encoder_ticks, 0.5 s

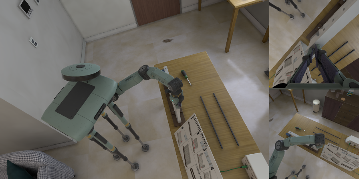R joints 45 109 72 69 77 113 160, 306 -564 1067, 0 0 -100, 98 -17 0, 7. Torso joints 616. Base. Camera -238 -848 2170, 40 47 -79, 47 -84 -26
2560,3293,2867,2832,2923,3333,3872,7,616,0,0,2048

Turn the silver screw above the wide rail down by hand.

2561,3295,2869,2830,2926,3334,3871,22,616,0,0,2048
